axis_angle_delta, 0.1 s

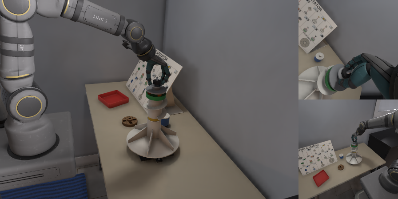R 484 76 306, -1 0 -100, 99 14 -1, 34, tips 13 16 105, 17 63 105, 3 62 105. Base. Camera 193 -678 657, 30 83 -47, 95 -31 5

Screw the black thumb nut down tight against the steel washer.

position: 0.1 0.0 0.1; rotation: 0.00 -0.02 1.00 25.8; gripper: 3.4; thumb: 0.0 0.0 0.0; index: 0.0 0.0 0.0; middle: 0.0 0.0 0.0
base: 0.0 0.0 0.0
